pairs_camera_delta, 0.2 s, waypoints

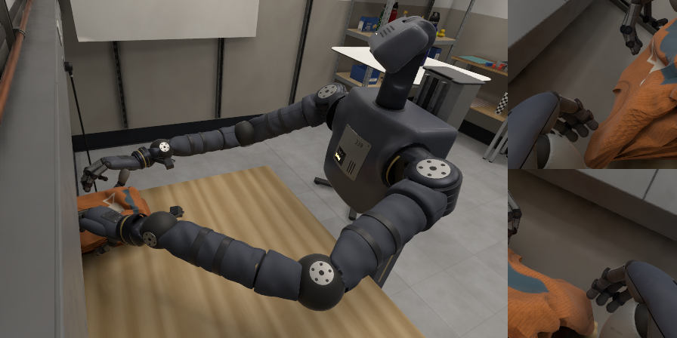R -436 64 888, -51 85 -15, -51 -44 -74, 50, tips 15 15 125, 21 80 126, 4 79 125, -12 77 122, -18 34 83. L -374 161 721, -65 63 42, 67 74 -7, 50, tips 15 -14 124, 21 -79 125, 4 -79 125, -12 -80 122, -28 -82 109. Base. Camera 637, 11 -83 -55

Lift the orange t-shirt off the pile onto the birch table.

R: position x=-3 y=+3 z=-4 rotation rx=+0.8 ry=+0.5 rz=-0.6 grip=-1 thumb thumb_x=+0 thumb_y=+0 thumb_z=+0 index index_x=+1 index_y=+0 index_z=+0 middle middle_x=+0 middle_y=-1 middle_z=+0 ring ring_x=+0 ring_y=+0 ring_z=+0 little little_x=+0 little_y=+0 little_z=+0 | L: position x=-1 y=+0 z=+0 grip=-1 thumb thumb_x=+0 thumb_y=-1 thumb_z=+0 index index_x=+0 index_y=+0 index_z=+0 middle middle_x=+0 middle_y=+0 middle_z=+0 ring ring_x=+0 ring_y=+0 ring_z=+0 little little_x=+0 little_y=+0 little_z=+0 | base forward=+0 left=+0 turn_left=+0.0
